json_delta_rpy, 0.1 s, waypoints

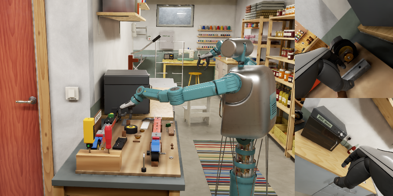R 459 -308 1217, 17 5 -98, 95 26 18, 21, tips 15 22 125, 15 72 126, 6 44 74. L 699 380 925, 8 4 -100, -87 -49 -9, 25, tips 15 -19 124, 15 -74 126, 6 -43 74. Base. Camera -486 1968 1495, 52 -83 -21, -84 -54 1

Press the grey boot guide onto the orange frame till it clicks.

{"right": {"position": {"x": 0.2, "y": 0.4, "z": -0.1}, "thumb": {"thumb_x": 0.2, "thumb_y": -0.2, "thumb_z": 0.0}, "index": {"index_x": -0.1, "index_y": 0.4, "index_z": -1.0}, "middle": {"middle_x": -0.2, "middle_y": 0.3, "middle_z": -0.3}}, "left": {"position": {"x": -0.2, "y": 0.4, "z": -13.2}, "rotation": {"roll": 0.0, "pitch": -0.1, "yaw": 0.2}, "grip": 0.25, "thumb": {"thumb_x": -0.1, "thumb_y": -0.2, "thumb_z": 0.0}, "index": {"index_x": -0.1, "index_y": 0.5, "index_z": -0.1}, "middle": {"middle_x": 0.0, "middle_y": -0.1, "middle_z": 0.2}}, "base": {"forward": -0.1, "left": 0.4, "turn_left": 0.0}}
